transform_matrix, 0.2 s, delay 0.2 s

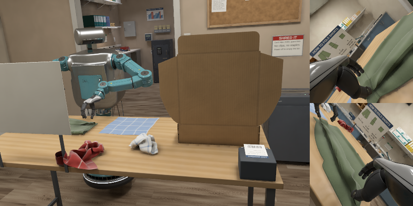R 432 -195 58, 23 -1 -97, 95 22 22, 46, tips 15 16 124, 21 78 125, 4 78 126. L 539 175 58, 39 0 -92, -88 30 -37, 46, tips 15 -17 124, 21 -78 126, 4 -78 125. Base. Camera 1890 983 536, -93 -26 -27, -25 97 -7
right matrix: -0.207 0.951 0.231 0.432 0.976 0.216 -0.013 -0.195 -0.062 0.222 -0.973 0.058; gripper: 0.046; thumb: 0.015 0.016 0.124; index: 0.021 0.078 0.125; middle: 0.004 0.078 0.126
left matrix: -0.276 -0.878 0.391 0.539 -0.954 0.299 -0.004 0.175 -0.114 -0.374 -0.920 0.058; gripper: 0.046; thumb: 0.015 -0.017 0.124; index: 0.021 -0.078 0.126; middle: 0.004 -0.078 0.125
base: 0.000 0.000 0.000

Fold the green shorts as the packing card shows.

right matrix: -0.210 0.956 0.206 0.433 0.976 0.216 -0.010 -0.198 -0.054 0.200 -0.978 0.063; gripper: 0.050; thumb: 0.015 0.014 0.124; index: 0.021 0.080 0.125; middle: 0.004 0.080 0.125
left matrix: -0.270 -0.889 0.370 0.536 -0.957 0.289 -0.006 0.176 -0.102 -0.356 -0.929 0.062; gripper: 0.051; thumb: 0.015 -0.013 0.124; index: 0.021 -0.079 0.126; middle: 0.004 -0.080 0.125
